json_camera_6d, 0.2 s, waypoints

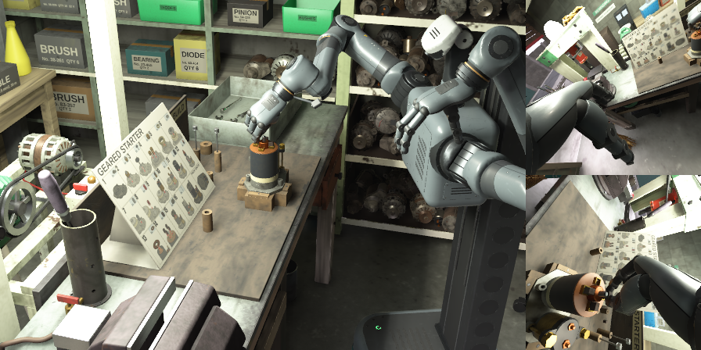R -18 -110 1877, -33 59 74, -66 42 -62, 0, tips 16 36 123, 24 56 125, 6 45 63, -14 43 57. L 332 -71 1332, 1 87 49, 100 -5 7, 96, tips 17 13 122, 29 -106 123, 6 -107 125, -18 -107 121. Base. Camera 1848, -1 -87 -49
{"right": {"position": [-0.018, -0.110, 1.877], "rotation": [0.678, 0.691, -0.251, -0.659, 0.420, -0.624], "gripper": 0.000, "thumb": [0.016, 0.036, 0.123], "index": [0.024, 0.056, 0.125], "middle": [0.006, 0.045, 0.063], "ring": [-0.014, 0.043, 0.057]}, "left": {"position": [0.332, -0.071, 1.332], "rotation": [-0.084, -0.487, 0.870, 0.996, -0.051, 0.068], "gripper": 0.096, "thumb": [0.017, 0.013, 0.122], "index": [0.029, -0.106, 0.123], "middle": [0.006, -0.107, 0.125], "ring": [-0.018, -0.107, 0.121]}, "base": [0.000, 0.000, 0.000]}

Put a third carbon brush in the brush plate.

{"right": {"position": [-0.017, -0.107, 1.880], "rotation": [0.678, 0.690, -0.252, -0.659, 0.419, -0.625], "gripper": 0.000, "thumb": [0.019, 0.046, 0.120], "index": [0.023, 0.046, 0.121], "middle": [0.006, 0.045, 0.063], "ring": [-0.013, 0.042, 0.056]}, "left": {"position": [0.332, -0.071, 1.332], "rotation": [-0.084, -0.486, 0.870, 0.996, -0.050, 0.068], "gripper": 0.096, "thumb": [0.017, 0.013, 0.122], "index": [0.029, -0.106, 0.123], "middle": [0.006, -0.107, 0.125], "ring": [-0.018, -0.107, 0.121]}, "base": [0.000, 0.000, 0.000]}
